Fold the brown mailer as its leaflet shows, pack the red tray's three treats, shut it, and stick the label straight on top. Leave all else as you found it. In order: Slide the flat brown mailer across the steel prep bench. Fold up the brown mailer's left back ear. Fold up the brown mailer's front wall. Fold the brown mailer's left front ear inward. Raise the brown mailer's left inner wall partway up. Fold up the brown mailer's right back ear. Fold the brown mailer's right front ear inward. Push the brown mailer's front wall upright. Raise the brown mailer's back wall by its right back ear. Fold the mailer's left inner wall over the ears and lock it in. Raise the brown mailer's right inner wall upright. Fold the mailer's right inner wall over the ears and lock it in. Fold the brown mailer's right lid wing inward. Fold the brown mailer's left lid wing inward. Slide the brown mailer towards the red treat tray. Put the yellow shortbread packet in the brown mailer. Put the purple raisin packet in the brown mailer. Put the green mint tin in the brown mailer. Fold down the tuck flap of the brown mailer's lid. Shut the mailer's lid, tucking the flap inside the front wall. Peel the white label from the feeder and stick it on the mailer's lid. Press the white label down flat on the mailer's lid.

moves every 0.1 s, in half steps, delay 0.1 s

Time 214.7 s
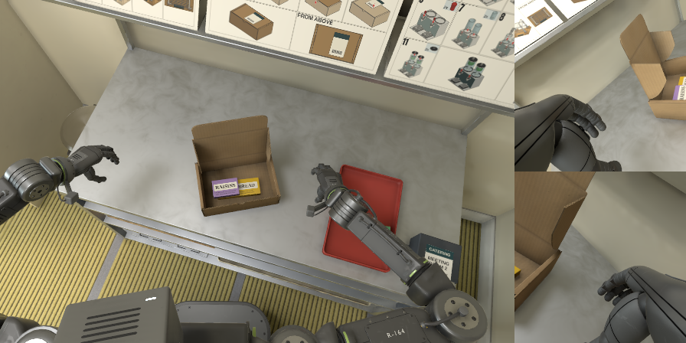C567 R546744343487598514496486599067t512499605i518579606m504579605r490580602l477578590e592684253 L407720344523597507453517413040t513487604i518435605m503434606r489434603l477432592e338681263

R624504430488516501500
R624504430488516501500
R626504429487518499500e499482423
R624504430487516499500e495484428
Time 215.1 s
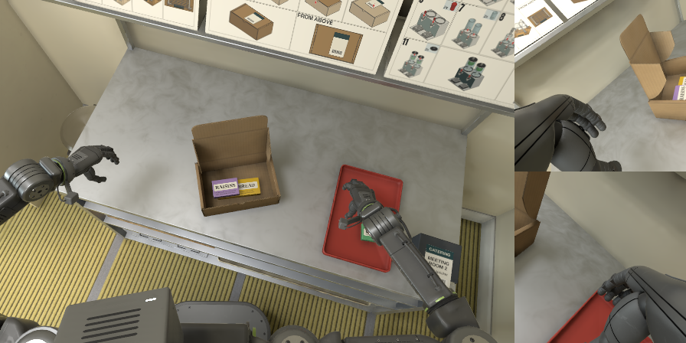C567 R567745332487599508505492600068t512499605i518579606m504579605r490580602l477578590e594680237 L407720344523597507453517413040t513487604i518435605m503434606r489434603l477432592e338681263

R626504429487516499500e493486432
R602504440490514500500
R566500462
R529500482
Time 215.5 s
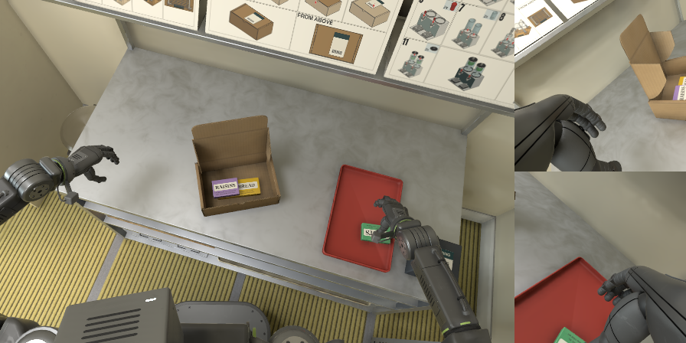C567 R587746321487599503514499599068t512499605i518579606m504579605r490580602l477578590e593678226 L407720344523597507453517413040t513487604i518435605m503434606r489434603l477432592e338681263

hold
hold
hold
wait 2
R498498497
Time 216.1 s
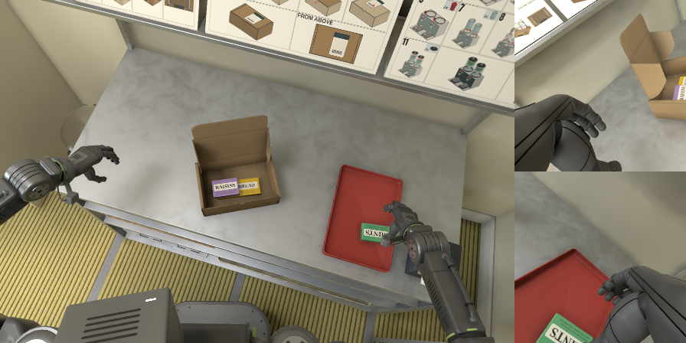C567 R591746319488599502516500599068t512499605i518579606m504579605r490580602l477578590e592677225 L407720344523597507453517413040t513487604i518435605m503434606r489434603l477432592e338681263

R496498498
hold
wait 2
R501534497t500499500i500501500m500501500r500501500l499503499
R502572496
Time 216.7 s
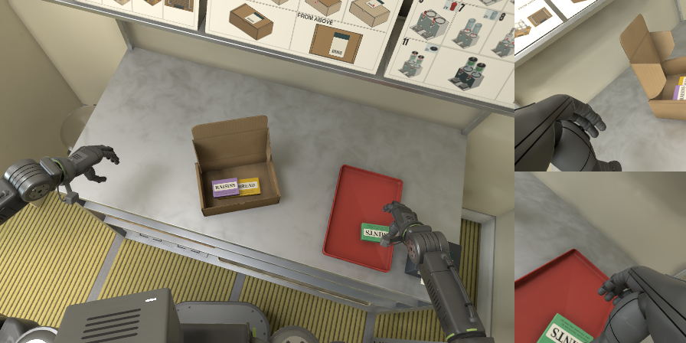C567 R591746319488599502516500599068t512499605i518579606m504579605r490580602l477578590e592677225 L407720344523597507453517413040t513487604i518435605m503434606r489434603l477432592e338681263

R505600497500498500500
R504606495
R504592495
R502572496
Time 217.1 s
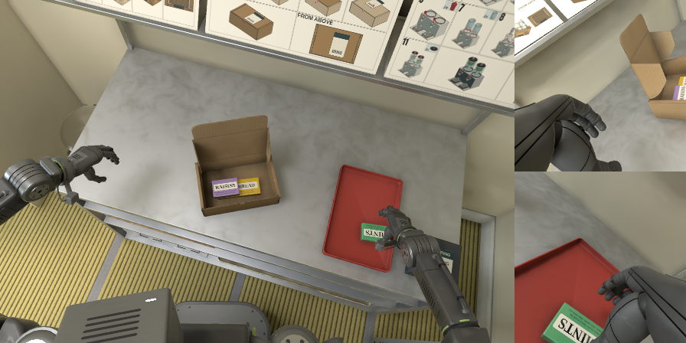C567 R591759319487599502516500599069t512498605i518580606m504580605r490581602l477581589e593679230 L407720344523597507453517413040t513487604i518435605m503434606r489434603l477432592e338681263

R502558496
R501548497
R501534497
hold
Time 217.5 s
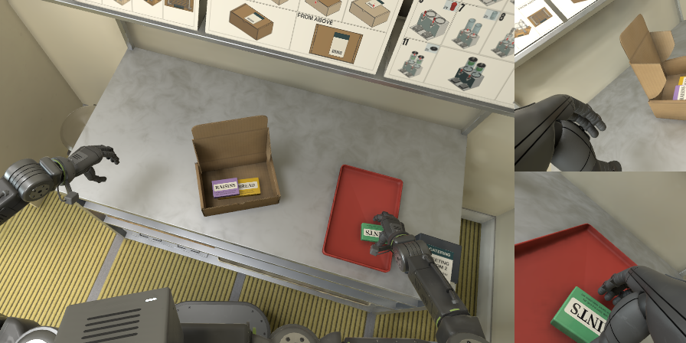C567 R591771318487599502515500599069t512498605i518580606m504580605r490581602l476581589e594681236 L407720344523597507453517413040t513487604i518435605m503434606r489434603l477432592e338681263

hold
Rt500502500i500498500m500498500r500498500l500498501
Rt500504500i500496500m500495500r500496500l500496502
Rt500504500i500496500r500496500l500496502
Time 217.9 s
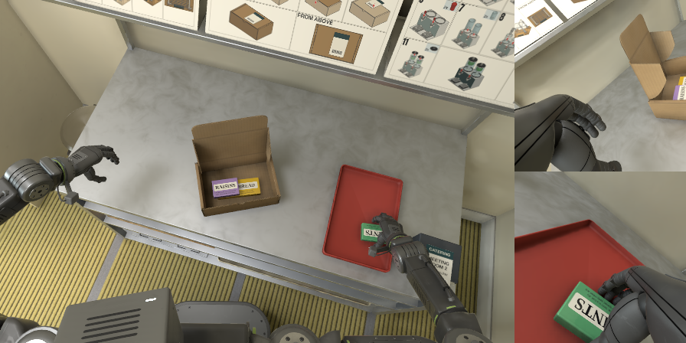C567 R592773318488599502515500599069t512499605i518579606m504580605r490580602l476581589e594682237 L407720344523597507453517413040t513487604i518435605m503434606r489434603l477432592e338681263

Rt500504500i500496500m500495500r500496500l500496502
Rt500504500i500496500m500495500r500496500l500495501
Rt500504500i500496500m500495500r500496500l500495501
Rt500504500i500496500m500495500r500495500l500495500
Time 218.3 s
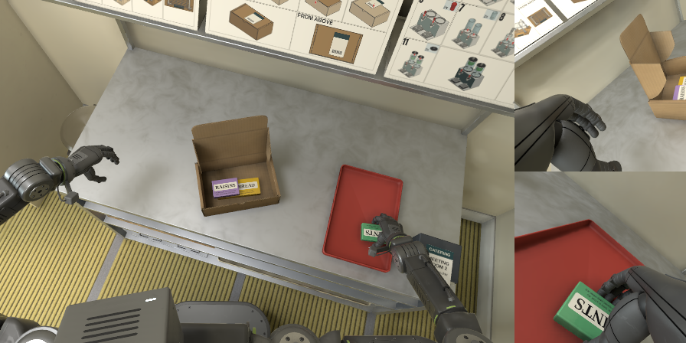C567 R592773318488599502515500599058t513504605i518574606m504574605r490575602l477575592e594682237 L407720344523597507453517413040t513487604i518435605m503434606r489434603l477432592e338681263

Rt500504500i500496500m500495500r500495500l500496500
Rt500504500i500496500m500495500r500495500l500496500
Rt500499500i500495500m500495500r500495500l500496500
Rt500501500i500500499m499500500r500495500
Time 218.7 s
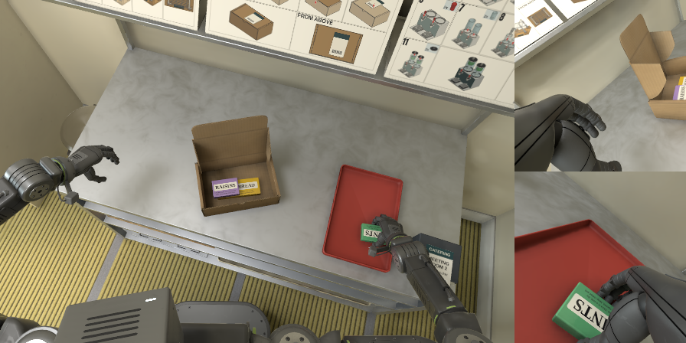C567 R592773318488599502515500599050t513507605i518570606m504569605r490569602l477569592e594682237 L407720344523597507453517413040t513487604i518435605m503434606r489434603l477432592e338681263

Rt500509500i500498500m500499500r500499500
Rt500518499i500496500m500499500r500499500
Rt501520497i500491499m500496499r500497499
Rt500518498m500495499
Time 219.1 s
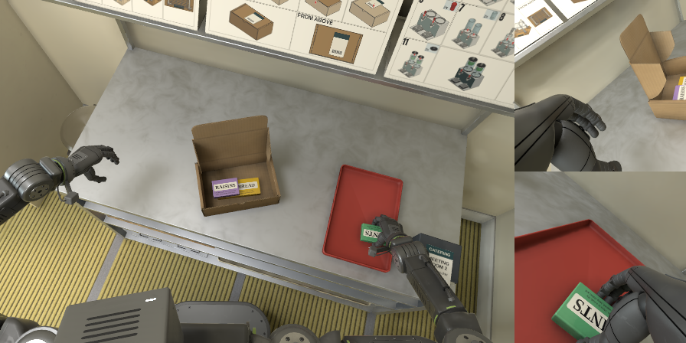C567 R592773318488599502515500599048t513508605i518569605m503568605r490568603l477567592e594682237 L407720344523597507453517413040t513487604i518435605m503434606r489434603l477432592e338681263

Rt500518498i500489499m500493499
Rt499518498m500494499
hold
hold
R499466498
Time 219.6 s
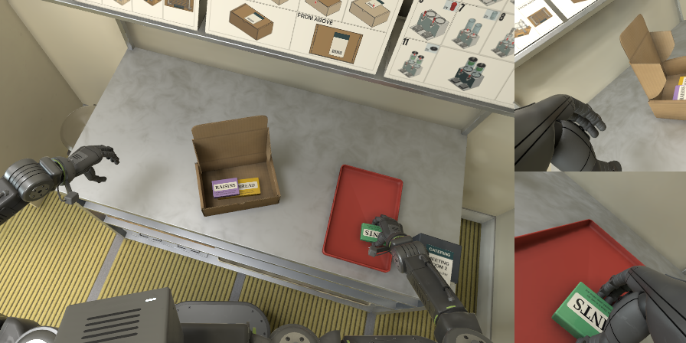C567 R592773318488599502515500599047t514508605i518568605m503568605r489567602l477567592e594682237 L407720344523597507453517413040t513487604i518435605m503434606r489434603l477432592e338681263

R499432498503498501500
R497394499504494499500
R493374500507490500500e494478438
R472370512510486500500e493486447
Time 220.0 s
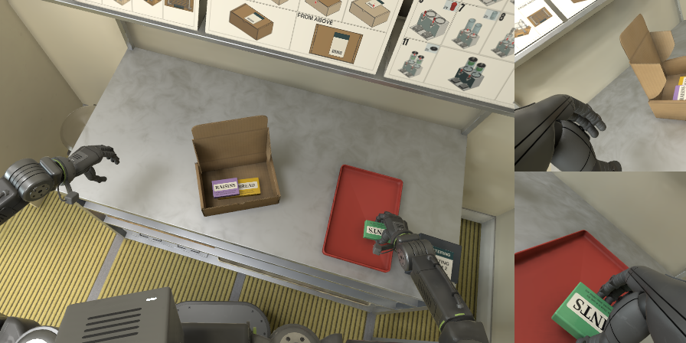C567 R592762318488599503514499599047t514508605i518568605m503568605r489567602l477567592e593679232 L407720344523597507453517413040t513487604i518435605m503434606r489434603l477432592e338681263

R448384526510484500500
R417418545510484500500t498519497
R394452558510486500500
R380480565510486500500
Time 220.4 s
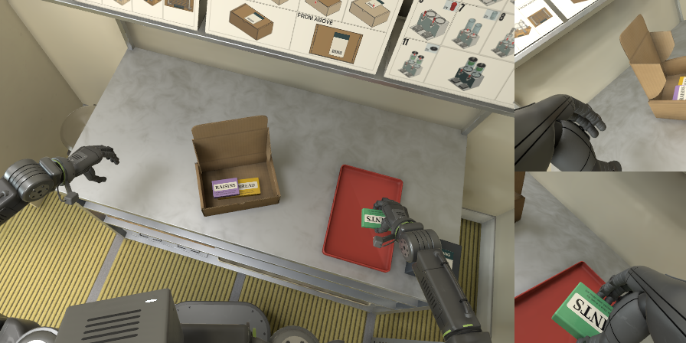C567 R583745323488599507506493600047t513508605i518568605m503568605r489567602l477567592e593678226 L407720344523597507453517413040t513487604i518435605m503434606r489434603l477432592e338681263

R374492567510486500500
R371496566510486500500
R369498567510488500500
R369498567510488500500
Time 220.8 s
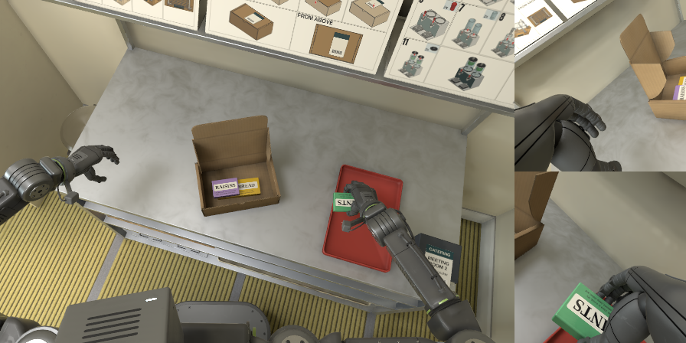C567 R563743335487599511498488599047t513508604i518567605m503567605r489567602l477567592e594680237 L407720344523597507453517413040t513487604i518435605m503434606r489434603l477432592e338681263

R369498563510488500500
R365498551512486499500e481524600
R361500537512486499500e476524596
R357502518512486499500e473524589
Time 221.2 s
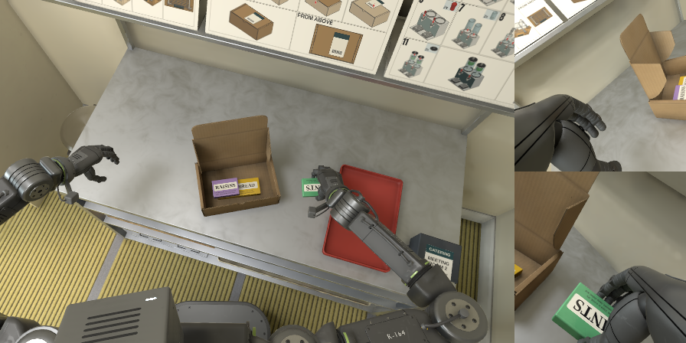C567 R541744345487598515491483598047t513508604i518567605m503567605r489567602l477567592e592685254 L407720345523597507453517413040t513487604i518435605m503434606r489434603l477432592e338681263

R355504500510488500500e468530585
R355506493508488502500e461536585
R356508499506490501500e451536594
R367516525494494502500
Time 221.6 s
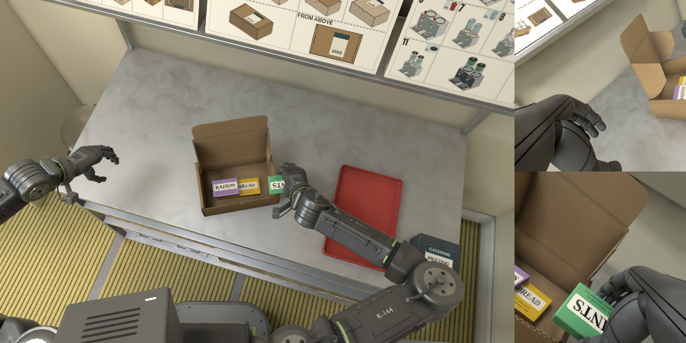C567 R517745346486597519484479596047t513508604i518567605m503567605r489567602l477567592e587690268 L407720344523597507453517413040t513487604i518435605m503434606r489434603l477432592e338681263

R386528549483498500500
R420554552474498498500
R451580541471498496500
R478592525473498496500
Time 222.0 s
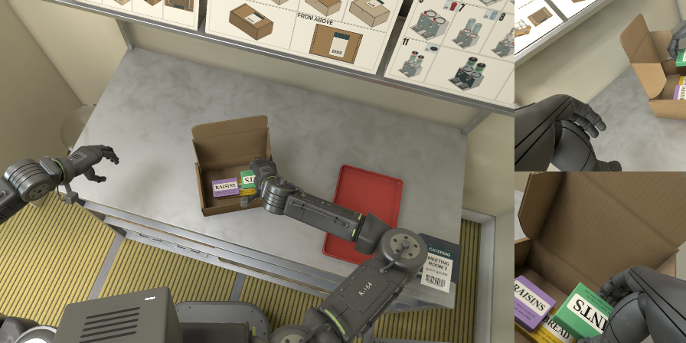C567 R500751353486599510482488598047t513508604i518567605m503567605r489567602l477567592e576695286 L407720345523597507453517413040t513487604i518435605m503434606r489434603l477432592e338681263

R493592515479498497500e461526532
R500578510486498497500e472524519
R502562506e477522513
R502540503e487516506
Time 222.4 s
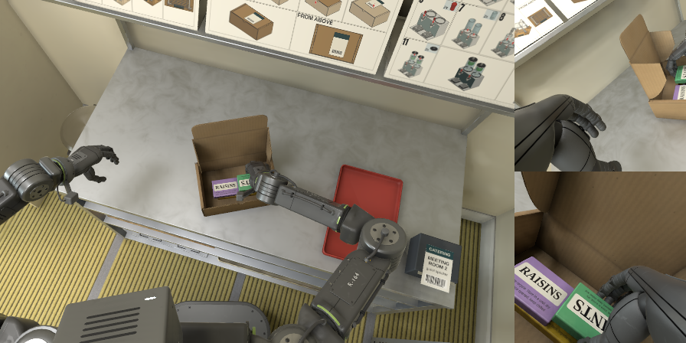C567 R498765356487599498481500598047t513508604i518567605m503567605r489567602l477567592e568699293 L407720344523597507453517413040t513487604i518435605m503434606r489434603l477432592e338681263

hold
Rt501519497
hold
hold
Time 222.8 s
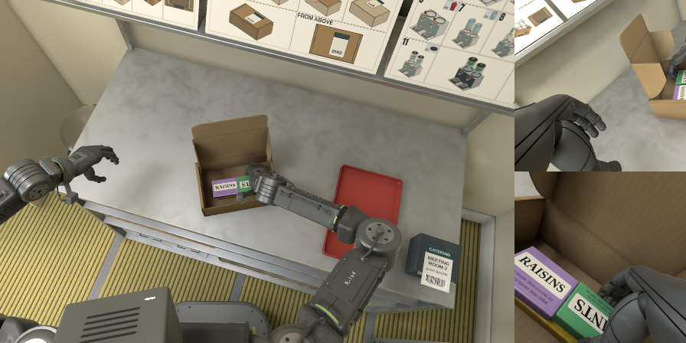C567 R498769356488599497480500598047t513508604i518567605m503568605r489567602l477566592e567701293 L407720344523597507453517413040t513487604i518435605m503434606r489434603l477432592e338681263

R502500499
hold
R504500499
hold
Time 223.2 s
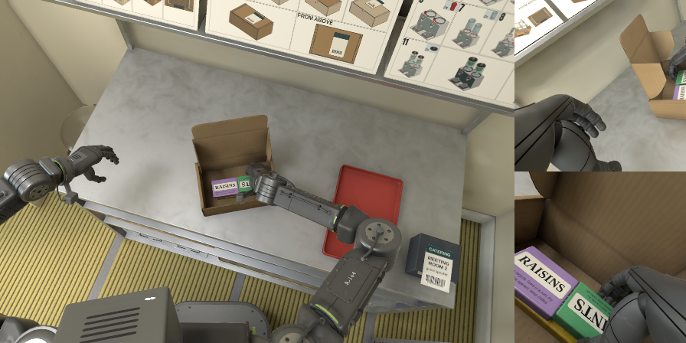C567 R498769356488599497480500598047t513508604i518567605m503567605r489567602l477566592e567701293 L407720344523597507453517413040t513487604i518435605m503434606r489434603l477432592e338681263

hold
R502500499
hold
hold
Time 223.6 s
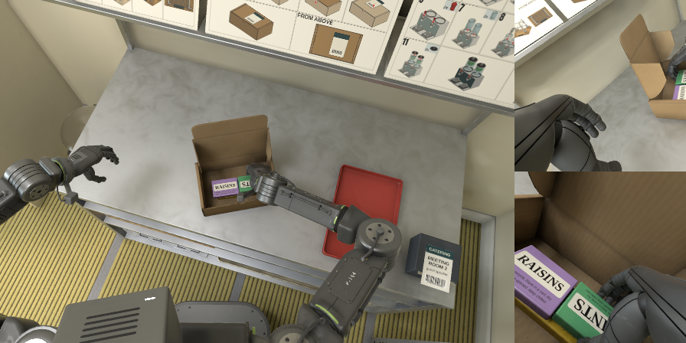C567 R498769356488599497480500598047t513508604i518567605m503567605r489567602l477566592e567701293 L407720344523597507453517413040t513487604i518435605m503434606r489434603l477432592e338681263

Rt500510500i500495500m500497500r500499500
Rt499500500i500499500m500500501r500500501
Rt500499500i500501500m500501500r500501500l500501500
Rt500499500i500502500m500502500r500502500l500502500
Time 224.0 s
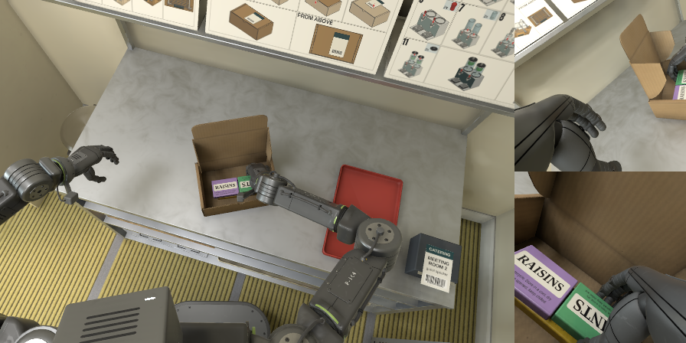C567 R498769356488599497480500598050t513506604i518568606m503568606r489567602l477566592e567701293 L407720344523597507453517413040t513487604i518435605m503434606r489434603l477432592e338681263

Rt500499500i500503500m500503500r500503499l500503500
Rt500498500i500503500m500503500r500503500l500503500
Rt500495500i500507500m500507500r500508500l500508499
Rt500496500
Rt499498500
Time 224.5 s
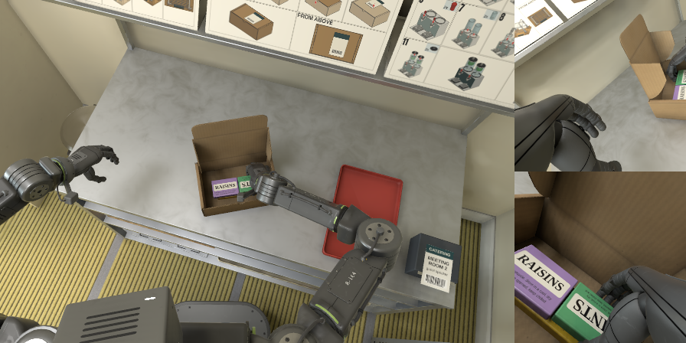C567 R498769356488599497481500598057t513503604i518573606m503573606r489572602l477572592e567701293 L407720344523597507453517413040t513487604i518435605m503434606r489434603l477432592e338681263

hold
R501474494506500501500l500501500
R502430489514502503500t500501500
R506388481522502504500l500502500
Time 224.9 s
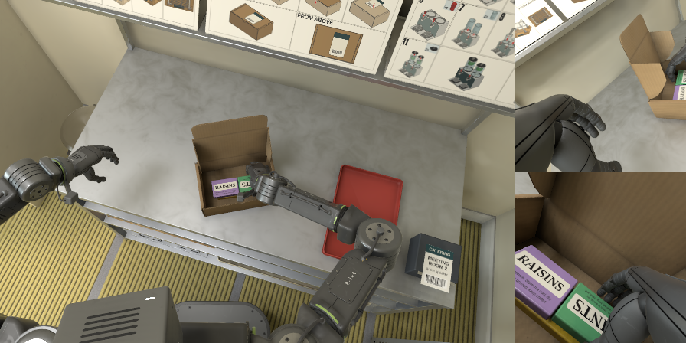C567 R498769356488599498480500598063t512501604i518577606m503576606r489577602l477577591e567701293 L407720344523597507453517413040t513487604i518435605m503434606r489434603l477432592e338681263

R511364473526502506500e550452463
R523362460523494509500
R539372444517484510500
R560382439510476510500
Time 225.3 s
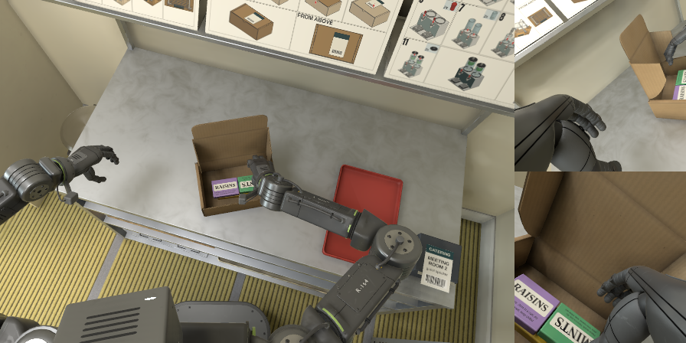C567 R500749353485598511481486597062t513502604i518577606m503577606r489577602l477577591e575694287 L407720344523597507453517413040t513487604i518435605m503434606r489434603l477432592e338681263

R576388445503474512500
R592394468496478512500
R603400498488486511500
R611404524482492510500
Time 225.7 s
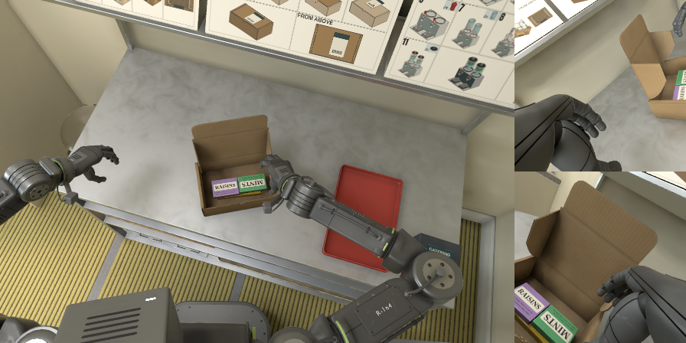C567 R511731345478597512470482594062t513502604i518577606m503577606r489577602l477577591e586685271 L407720344523597507453517413040t513487604i518435605m503434606r489434603l477432592e338681263

R612406537481496508500
R593422533483496507500
R558448518
hold
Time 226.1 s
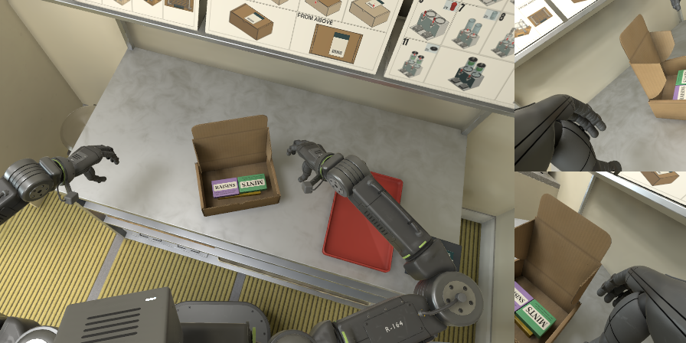C567 R528716349474596502468489594062t513502604i518577606m503577606r489577602l477577591e589680264 L407720344523597507453517413040t513487604i518435605m503434606r489434603l477432592e338681263

hold
hold
hold
hold
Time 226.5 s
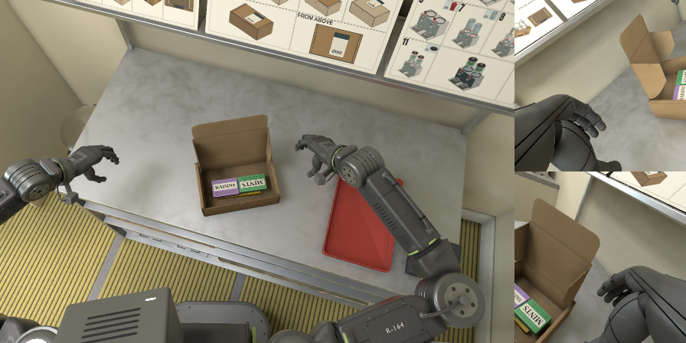C567 R531713350473596499467491594062t513502604i518577606m503577606r489577602l477577591e589679264 L407720344523597507453517413040t513487604i518435605m503434606r489434603l477432592e338681263

hold
hold
R498498497
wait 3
B499500501
B493497511
B482492528
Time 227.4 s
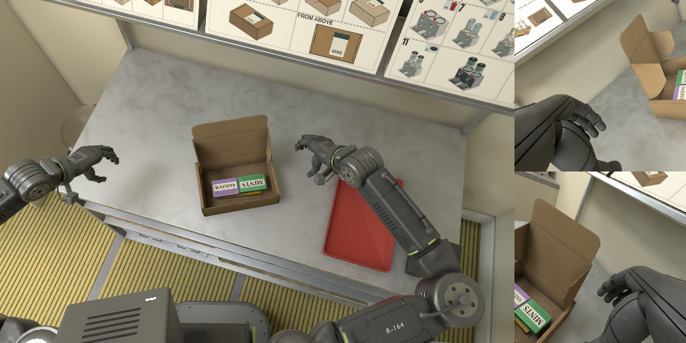C567 R531713350473596499467491594062t513502604i518577606m503577606r489577602l477577591e589679264 L407720344523597507453517413040t513487604i518435605m503434606r489434603l477432592e338681263

B473487543
B470486546
B474488539
B485493522
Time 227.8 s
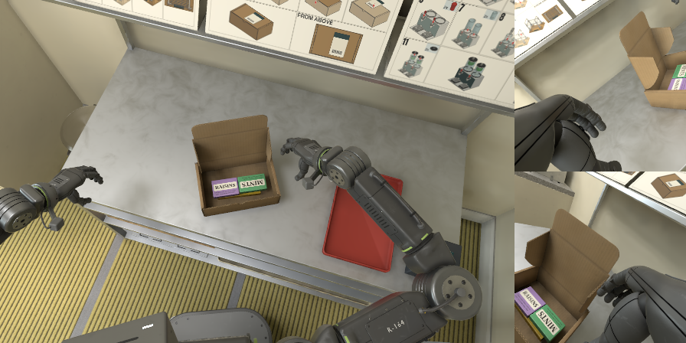C567 R522713346473596497457491590062t513502604i518577606m503577606r489577602l477577591e589679267 L399719327522597510463518409040t513487604i518435605m503434606r489434603l477432592e339681239

hold
hold
hold
hold
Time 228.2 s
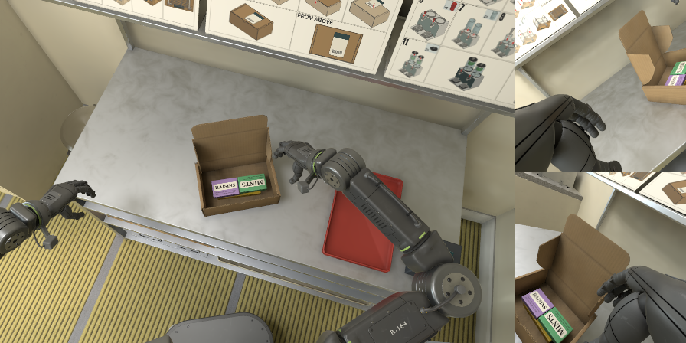C567 R519714345473596495454491588062t513502604i518577606m503577606r489577602l477577591e588679269 L397720322522597510466517407040t513487604i518435605m503434606r489434603l477432592e340682231

hold
hold
hold
hold
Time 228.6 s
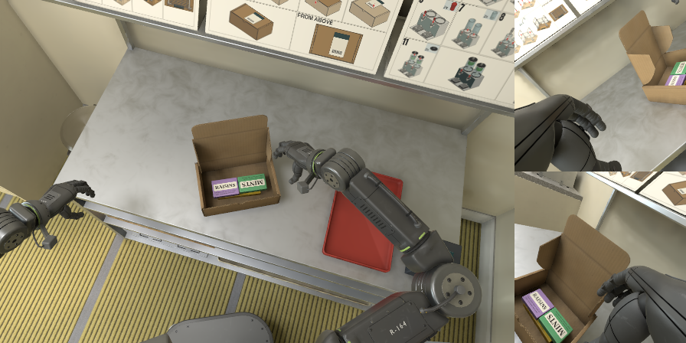C567 R519713345473596496454491588062t513502604i518577606m503577606r489577602l477577591e589679269 L396720321522597511466518408040t513487604i518435605m503434606r489434603l477432592e340681231

hold
hold
hold
hold
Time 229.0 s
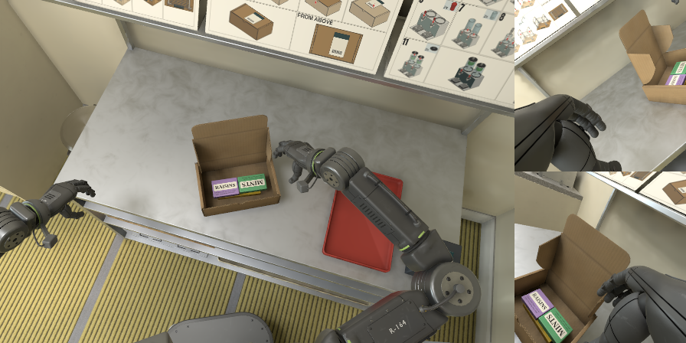C567 R519713345473596495454491588062t513502604i518577606m503577606r489577602l477577591e589679269 L396720321522597510466517407040t513487604i518435605m503434606r489434603l477432592e340681231

R510488529493506497500 L540484509499496498500
R523478562489512495500 L581470520501492497500
R531468588484516494500 L614458529501488497500
R535466597483516492500 L626456532502486496500
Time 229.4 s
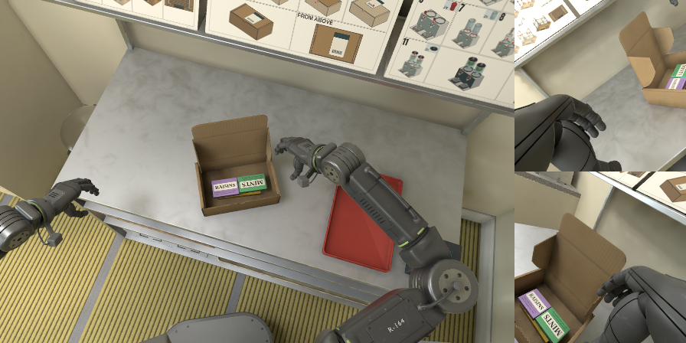C567 R520712349474596493456494589062t513502604i518577606m503577606r489577602l477577591e587679272 L401718323522597510468517407040t513487604i518435605m503434606r489434603l477432592e341681235

R536464599482518491500 L629452533501486494500
R533464591484516491500 L628452531501486494500e553482614
R522474565488512493500 L627452530501486494500e565478616
L627452530501486494500e575474613
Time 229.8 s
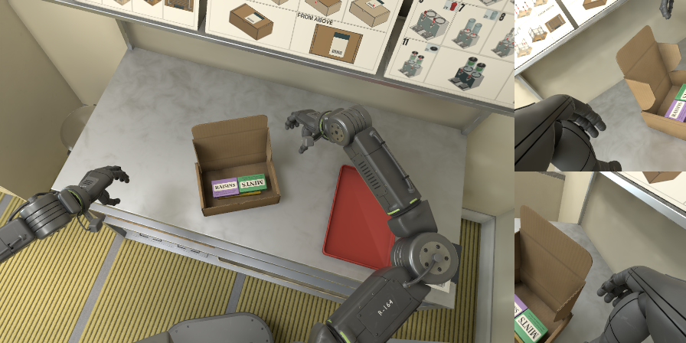C567 R526707365477596485464506593062t513502604i518577606m503577606r489577602l477577591e578676284 L422711328523597512476518405040t513487604i518435605m503434606r489434603l477432592e348680253

L628452529501488494500e584476609
L630452530501488494500e593474604
R501498497502502499500 L628454531501486494500e603468597
L625456538501486494500
